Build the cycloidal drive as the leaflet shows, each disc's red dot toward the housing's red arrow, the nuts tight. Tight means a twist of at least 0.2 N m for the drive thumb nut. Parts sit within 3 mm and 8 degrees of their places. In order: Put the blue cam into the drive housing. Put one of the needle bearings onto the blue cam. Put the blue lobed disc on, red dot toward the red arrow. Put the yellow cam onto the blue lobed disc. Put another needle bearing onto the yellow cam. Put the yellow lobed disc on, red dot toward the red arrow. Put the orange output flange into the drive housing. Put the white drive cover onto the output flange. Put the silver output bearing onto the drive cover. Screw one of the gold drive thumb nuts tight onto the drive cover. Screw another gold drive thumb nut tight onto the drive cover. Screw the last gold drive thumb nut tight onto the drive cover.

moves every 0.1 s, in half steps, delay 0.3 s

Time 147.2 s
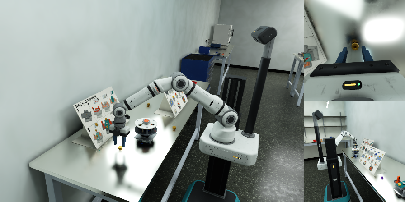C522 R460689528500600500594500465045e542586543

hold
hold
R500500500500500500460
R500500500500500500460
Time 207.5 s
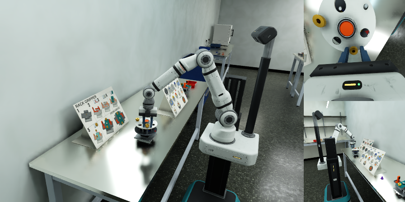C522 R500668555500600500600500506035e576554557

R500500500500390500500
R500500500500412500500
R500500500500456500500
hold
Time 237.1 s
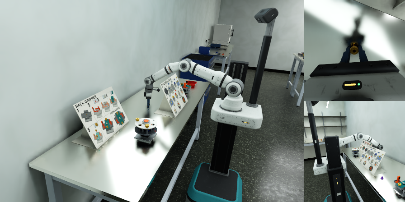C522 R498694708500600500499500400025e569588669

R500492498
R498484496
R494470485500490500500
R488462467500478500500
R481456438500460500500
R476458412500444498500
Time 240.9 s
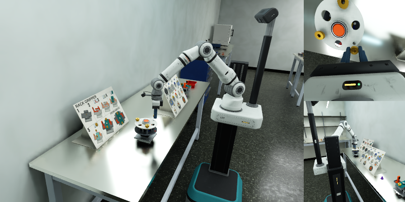C522 R512663581500600500502500600024e584547602

R500510500
R500512500
R502510500
R502506500
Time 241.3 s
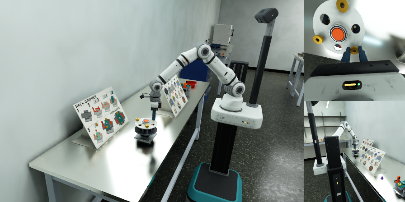C522 R510666581500600500502500600024e581550602

hold
hold
R500504500500546500500
R500504500500592500500
R500504500500610500500
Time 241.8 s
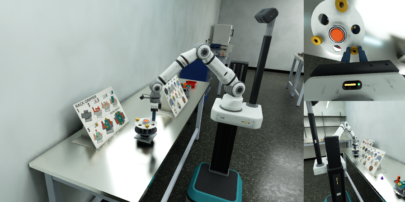C522 R510667581500600500502500600024e581551602

R500504498500612500500
R500504498498614500500
R500504498498614500500
R500504498498612500500
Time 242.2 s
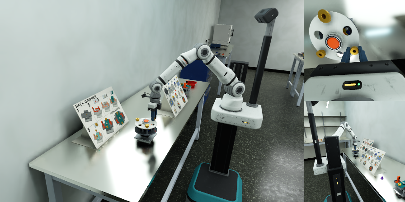C522 R510667581500600500551500586024e581551602

R500504500500612500500
R500504500500614500500
R500504500498614500500
R500504500498614500500
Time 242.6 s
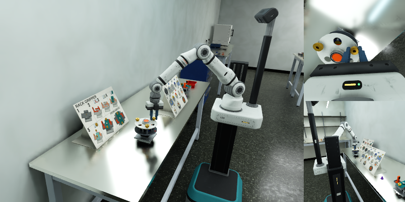C522 R510667581500600500598500521024e581551602

R500504500500614500500
R500504500500614500500
R500504500498612500500
R500504500498612500500
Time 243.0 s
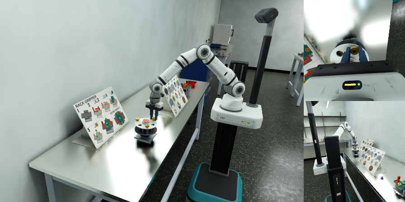C522 R510667581500600500582500442024e581551602

R500504500500614500500
R500504500500614500500
R500504498498614500500
R500504498498614500500
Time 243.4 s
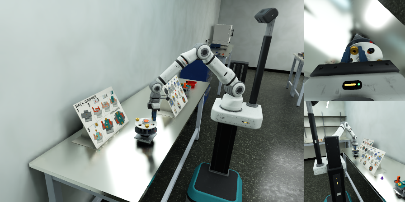C522 R510667581500600500513500401024e581551602

R500504498498612500500
R500504498498612500500
R500504498498614500500
R500504498498614500500
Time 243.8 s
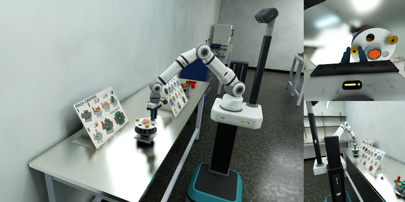C522 R510667581500600500436500423024e581551602

R500504498498614500500
R500504498498614500500
R500504498500612500500
R500504498500612500500
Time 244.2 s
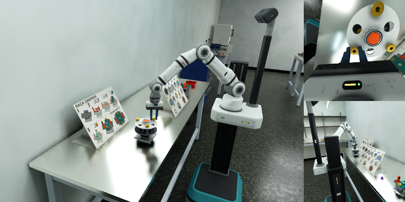C522 R510667581500600500400500495024e580551602

R500504498500606500500
R500504498500568500500
R500504498500526502500
hold
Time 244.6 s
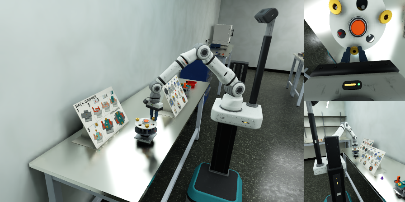C522 R510667581500600500428500569024e580551602

hold
R500504498500500500511
hold
hold
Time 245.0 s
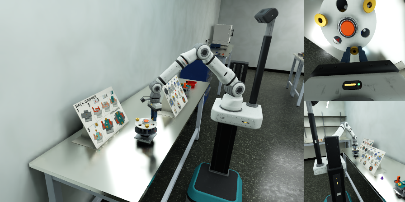C522 R510667581500600500452500588024e580551602

hold
hold
R500498502
R500498502500494500500
R500498500500456500500
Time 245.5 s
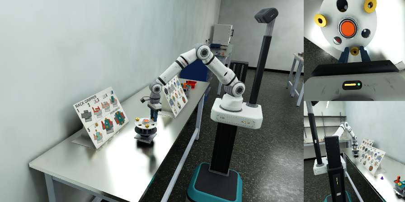C522 R510668581500600500452500588035e580551601

R500498500500414500500
R500498500500392500500
R500498500500388500500
R500498500500388500500
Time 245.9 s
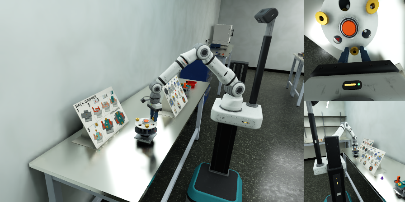C522 R510668581500600500441500581035e580551601

R500498500500388500500
R500500500502388500500
R500500500502388500500
R500500500500388500500
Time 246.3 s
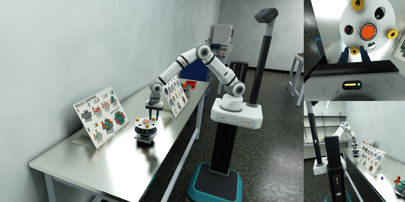C522 R510667581500600500401500514035e581551602

R500500502500388498500
R500500502500388500500
R500500500500388500500
R500498500502388500500
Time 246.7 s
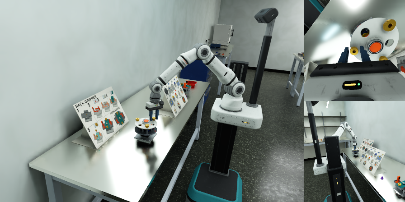C522 R510667581500600500423500436035e581551602

R500500500502390500500
R500500500500390500500
R500500500500388500500
R500498500500388500500
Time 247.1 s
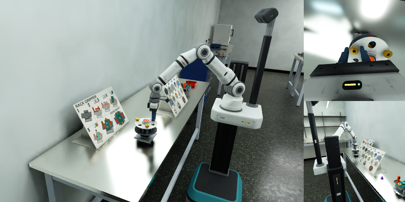C522 R510667581500600500494500400035e580551602

R500500500502388500500
R500500500502388500500
R500500500500388500500
R500500500500388500500
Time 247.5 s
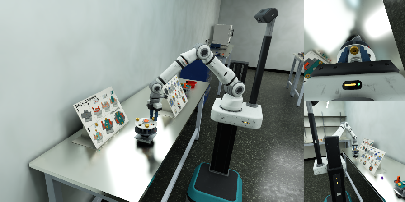C522 R510667581500600499569500428035e580551602

R500500500500388500500
R502500500500388500500
R500500500500388500500
R500498502500388500500
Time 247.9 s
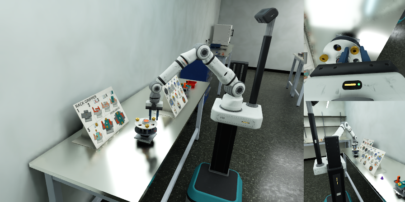C522 R510667581500600500600500502035e580551602

R500498500500388500500
R500500500500390500500
R500500500500396502500
R500500500500434502500
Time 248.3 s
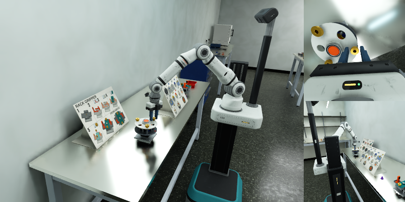C522 R510667581500600500567500575035e580551602

R500498500500476500500
R500500500
R500500500500500500465
hold
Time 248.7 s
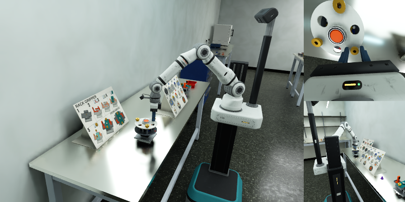C522 R510667581500600500504500600035e581551602

hold
hold
hold
hold
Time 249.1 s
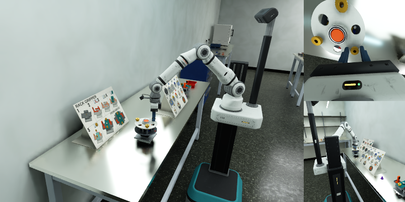C522 R510667581500600500502500600035e581551602

R500500500500508500500
R500500500500546500500
R500500500500586500500
R500500498500608500500
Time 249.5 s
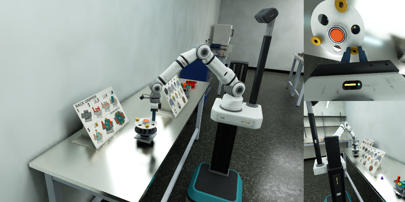C522 R510667581500600500503500600024e581551602

R500500498500612500500
R500500498498612500500
R500500498498612500500
R500500498498612500500
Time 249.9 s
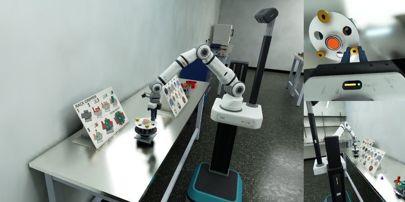C522 R510667581500600500553500585024e581551602

R500500498500612500500
R500500498500612500500
R500500498498612500500
R500500498498612500500
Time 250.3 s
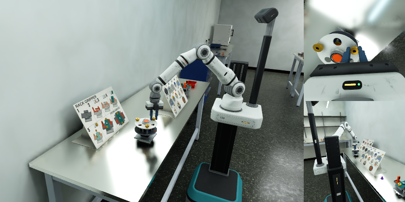C522 R510667581500600500598500519024e580551602

R500500498500612500500
R500500498500610500500
R500500498498610502500
R500500498498612502500
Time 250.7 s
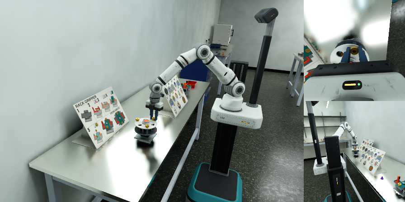C522 R510667581500600500581500441024e580551602

R500500498500612500500
R500500498500612500500
R500500498498612500500
R500500498498612500500
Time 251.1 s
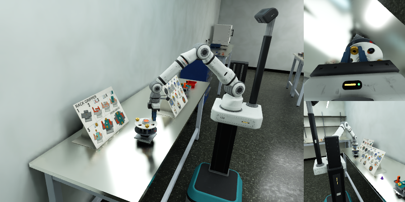C522 R510667581500600500512500401024e581551602

R500500500498612500500
R500500500498612500500
R500500500498612500500
R500500500500612500500
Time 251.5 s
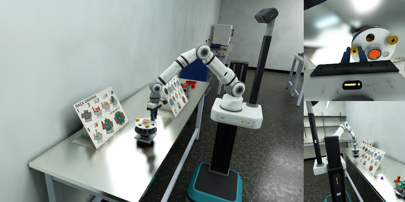C522 R510667581500600500436500424024e580551602

R500500500500612500500
R500500500500612502500
R500500500500612502500
R500500500500612500500
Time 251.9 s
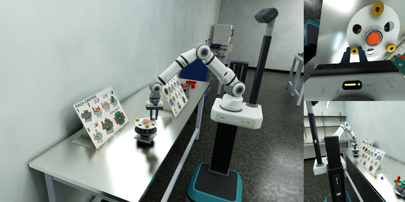C522 R510667581501600500400501495024e580551602

R500500500500604500500
R500500500500566502500
R500500500500526502500
hold
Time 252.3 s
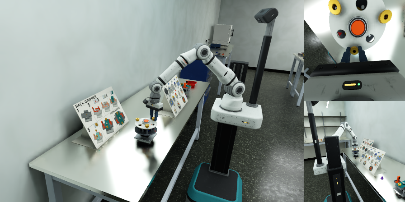C522 R510667581501600500429500570024e580551602

R500500500500500500500
hold
R500500500500500500511
hold
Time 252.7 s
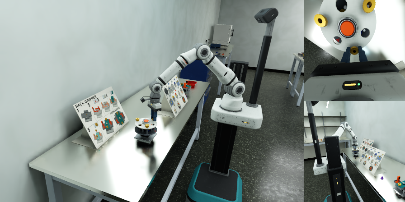C522 R510667581500600500453500588024e580551602

hold
hold
R500500500500492500500
R500500500500454500500
R500500500500412500500
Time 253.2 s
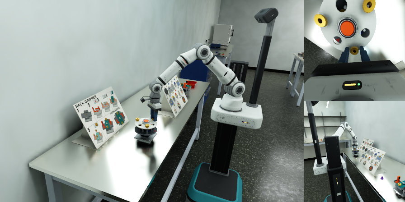C522 R510667581500600500453500588035e580551602

R500500500500392500500
R500500500500388500500
R500498500500388500500
R500498500500388500500
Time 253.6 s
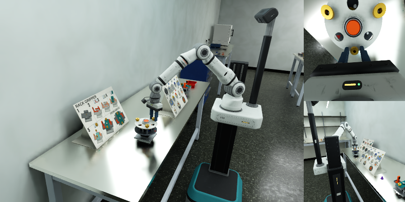C522 R510668581500600500427500568035e580551602

R500500500500388500500
R500500500500388500500
R500500500500390500500
R500500500502390500500
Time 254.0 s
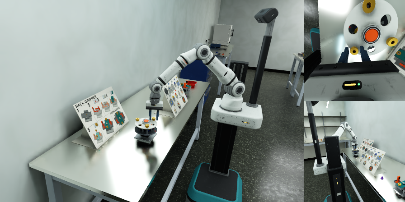C522 R510667581500600500400500493035e580551602

R500500500502388500500
R500500500500388500500
R500498500500388500500
R500498502500388500500
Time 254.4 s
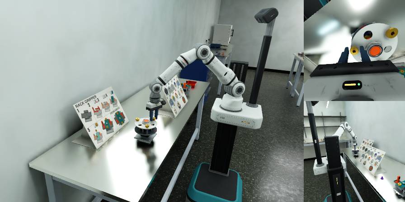C522 R510668581500600500437500422035e580551602

R500500500500388500500
R500500500500388500500
R500500500502388500500
R500500500502388500500
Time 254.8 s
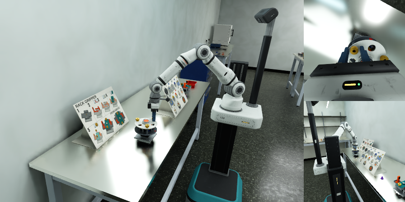C522 R510667581500600500515500401035e580551602

R502500500500388500500
R500500500500388500500
R500498502500388500500
R500500500500388500500
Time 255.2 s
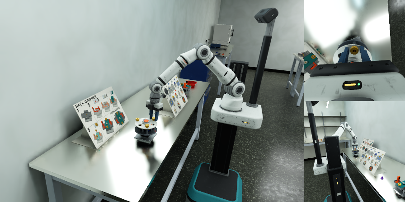C522 R510668581500600500583500444035e580551602

R500500500500390500500
R500500500500390500500
R500500500500388500500
R500500500500388502500
